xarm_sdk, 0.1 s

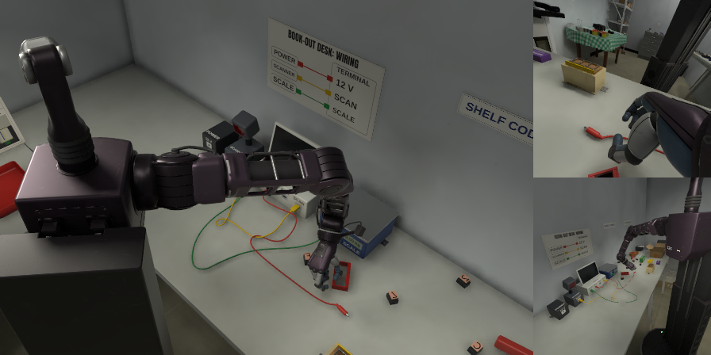R 115 -513 67, -33 -29 -90, -61 79 -3, 14, tips 14 21 91, 14 58 92, 5 36 62, -8 34 55, -17 32 50. Base. Camera -620 -258 1139, 73 -8 -68, -10 -100 1
arm.set_servo_cartesian([115.3, -512.6, 66.5, -178.0, -26.3, -143.0])
arm.set_gripper_position(143)
arm.move_thumb(14.0, 20.9, 90.5)
arm.move_index(14.1, 57.8, 91.8)
arm.move_middle(5.5, 36.2, 62.3)
arm.move_ring(-8.3, 33.7, 55.3)
arm.move_little(-17.5, 32.2, 49.5)
base.move(0.0, 0.0, 0.0)

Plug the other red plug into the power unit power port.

arm.set_servo_cartesian([106.8, -516.9, 58.3, -179.6, -26.2, -144.8])
arm.set_gripper_position(149)
arm.move_thumb(14.1, 20.6, 90.5)
arm.move_index(13.8, 58.4, 91.6)
arm.move_middle(5.5, 36.2, 62.4)
arm.move_ring(-8.3, 33.6, 55.3)
arm.move_little(-17.6, 32.2, 49.3)
base.move(0.2, 0.1, 0.0)
